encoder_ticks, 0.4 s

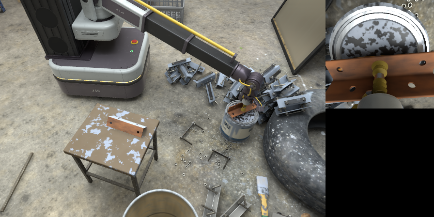R joints 27 77 212 218 0 -77 -156, 841 -405 190, 0 0 -100, -78 -62 0, 0. Torso joints 85. Camera 516 -1194 1091, -7 64 -76, 100 10 -1
2356,2927,212,218,2045,1170,278,0,85

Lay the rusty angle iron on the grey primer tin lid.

2355,2914,215,221,2044,1180,278,0,85
